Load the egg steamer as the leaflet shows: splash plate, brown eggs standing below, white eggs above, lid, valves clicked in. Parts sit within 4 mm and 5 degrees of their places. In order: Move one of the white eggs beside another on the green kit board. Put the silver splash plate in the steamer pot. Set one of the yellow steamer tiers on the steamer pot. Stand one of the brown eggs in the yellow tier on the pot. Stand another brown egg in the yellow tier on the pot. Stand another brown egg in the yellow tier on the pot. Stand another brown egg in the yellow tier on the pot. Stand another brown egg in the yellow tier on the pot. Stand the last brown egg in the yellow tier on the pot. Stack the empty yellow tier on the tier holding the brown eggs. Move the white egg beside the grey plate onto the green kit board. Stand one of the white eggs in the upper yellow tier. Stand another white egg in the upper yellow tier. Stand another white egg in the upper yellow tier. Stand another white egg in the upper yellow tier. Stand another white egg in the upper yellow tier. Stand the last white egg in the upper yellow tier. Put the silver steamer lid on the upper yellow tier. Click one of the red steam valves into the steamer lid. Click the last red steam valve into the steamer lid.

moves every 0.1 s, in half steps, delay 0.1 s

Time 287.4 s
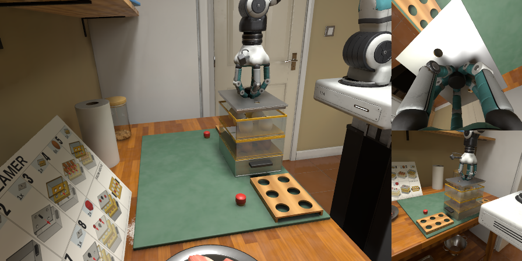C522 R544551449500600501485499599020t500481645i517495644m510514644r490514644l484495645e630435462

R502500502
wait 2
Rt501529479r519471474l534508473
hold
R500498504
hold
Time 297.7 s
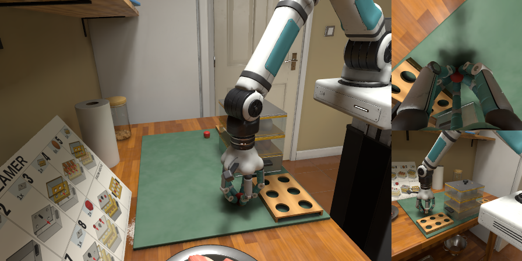C522 R527603390500600500484500599021t500482646i518495646m511515645r489515646l483495646e585465428

hold
R502494502
R502482502
R502466504
R503454508
R509446515
R514430527
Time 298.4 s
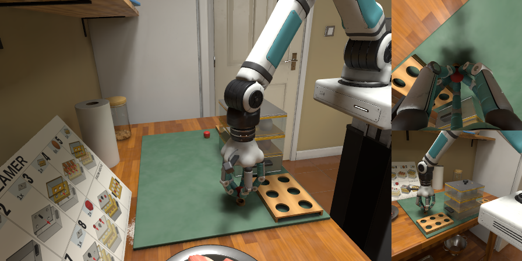C522 R528596391499600499484500599021t500482645i518495646m511515645r489515646l483495646e590459431

R517414538
R518404544
R520402546
R520402546
R520404546
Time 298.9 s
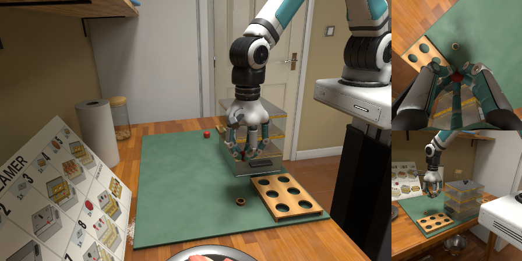C522 R532571401499600499484501599021t500482645i518495646m511515645r489515646l483495646e605445443

R522408552
R527414561502500498500
R532430575
R535450585
R538474592
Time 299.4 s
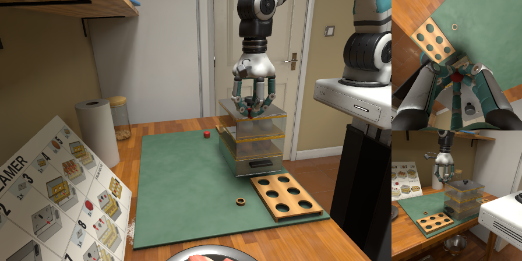C522 R539549418499600499484500599021t500482645i518495646m511515645r489515646l483495646e623436456

R537494587
R527512563
R515522535
R505520516
R501512506
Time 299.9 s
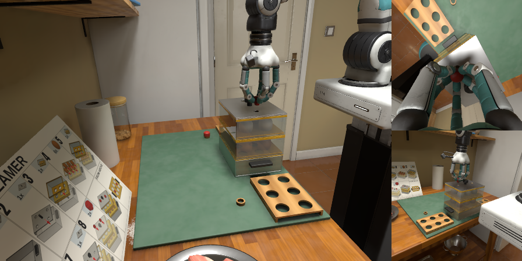C522 R546550434500600500484500599021t500482645i518495646m511515645r489515646l483495646e629435461

hold
R502500502
hold
hold
R502502502
R500506500i462510468m479468470l536512469
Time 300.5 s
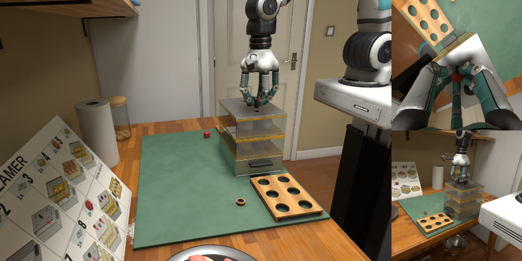C522 R546552435500600500484500599021t500482645i518495646m511515645r489515646l483495646e629435460

R500508500
R500508500
R502508502
R502508502
R502508502
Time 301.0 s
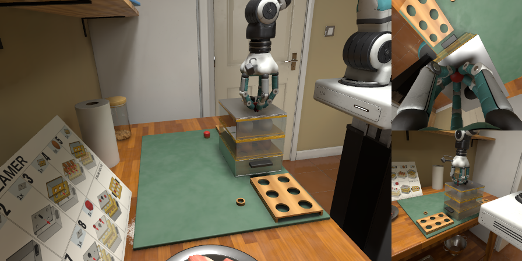C522 R546554434500600500484500599021t500482645i518495646m511515645r489515646l483495646e627435460

R502510502
R502512502
R500514502
R500518502
R502520502
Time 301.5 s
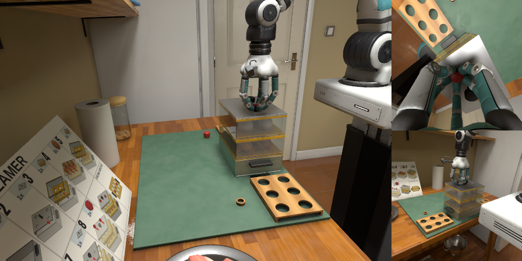C522 R546556434500600500484500599021t500482645i518495646m511515645r489515646l483495645e626435459

R502518502
Ri462512468m477469469l537511468
hold
hold
R498500502500500500500
hold
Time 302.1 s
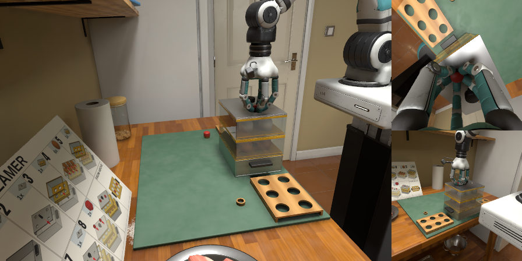C522 R546556434499600500484500599021t500482645i518495646m511515645r489515646l483495645e626435459

hold
hold
hold
R500498502
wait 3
Rt500518489i475508483m485479483r516478483l525508483
Rt500503499i495501498m497496498r503496498l505502498
Rt500499500i501500500m500500501r500501500l499500500
Rm500501500
Rt500500499m500500499r500500499l500500499
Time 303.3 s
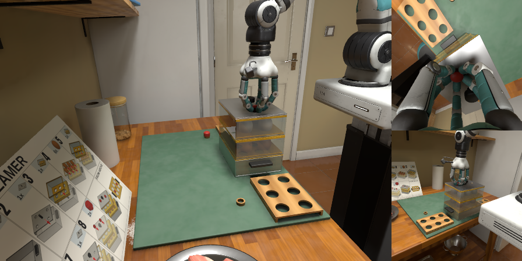C522 R546556434499600500484500599026t500480646i520495646m512517646r488517647l480494646e626435459

Rt500500499i500500499m500500499r500500499
Rt500497499i503499499m502502499r498502499l498499499
R502500502t500494500i506498500m504504500r497505500l495498500
Rt500493500i506497500m504505500r496505500l493497500
Rt500496501i504498501m503503501r498503501l495498501
Rt500499501i501499501m501501501l498499501
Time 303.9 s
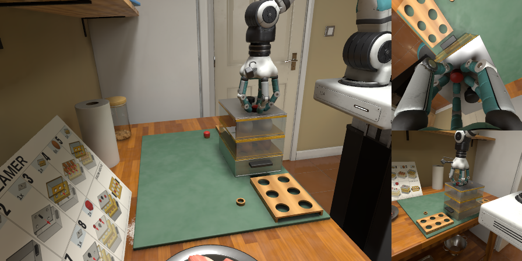C522 R546556434499600500484500599038t500473646i525492646m516522646r484522646l474492646e626435459

hold
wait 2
R502492502
R504480504t500499500i501499500m501501500r499501500l499499500
R501456506500498500500
R497436514500494500500
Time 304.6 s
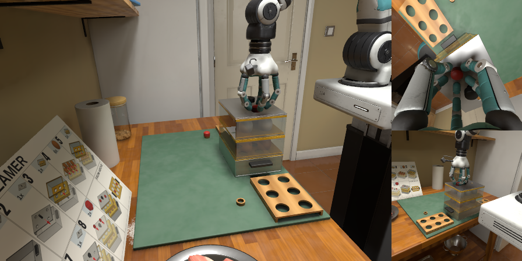C522 R546551434499600500484500599039t500473646i526491647m516522647r484522647l473491647e629435460

R480444542500486500500t500499500i501500500
R464464573500482498500
R456484589500480498500
R454494592500480500500
R454498592502480500500
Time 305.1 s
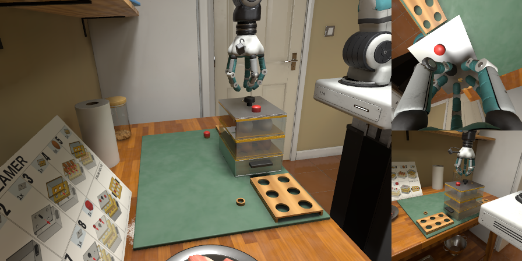C522 R536542453500600499468501595040t500472646i527491647m517523647r483523647l473491647e627435463

R454500592502480500500
R454508590502480500500
R456518589502480500500
R459536583500480502500
R464552573500480502500
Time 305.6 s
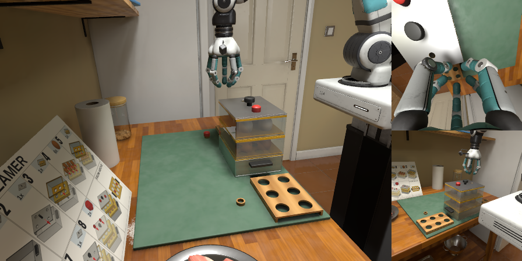C522 R523547477500600499450501586040t500472646i527491647m517523647r483523647l473491647e614438468

R469568562502482500500
R473578554502486500500
R478586546502486502500
R482588543502486502500
R482588541502488502500
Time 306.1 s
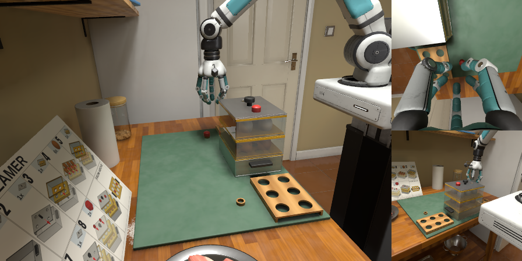C522 R516569492501600500437501578040t500472646i527491647m517523647r483523647l473491647e596447474

R480586540500488502500
R481582538500488502500
R485574535502490502500
R492558519502494500500
R497540508500496500500
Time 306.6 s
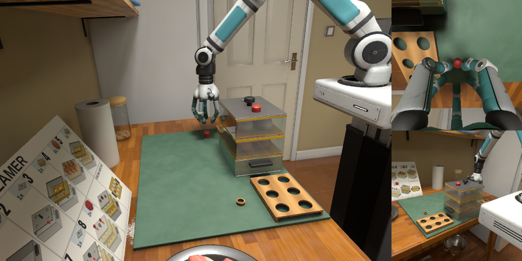C522 R511591501501600500430500571040t500472646i527491647m517523647r483523647l473491647e583459481

R502522502
R502508500
R502502500
hold
hold
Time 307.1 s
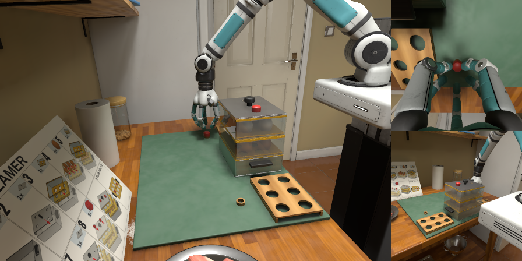C522 R511594502500600500429500571040t500472646i527491647m517523647r483523647l473491647e581460482

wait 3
R502498498
hold
R502498498
hold
hold
R500506500
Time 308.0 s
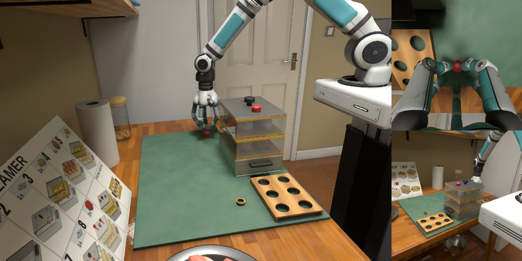C522 R511594501500600500429500571040t500472646i527491647m517523647r483523647l473491647e581460482

R500518500
R500528500
R500534500500502502500
R500530498
R502520500
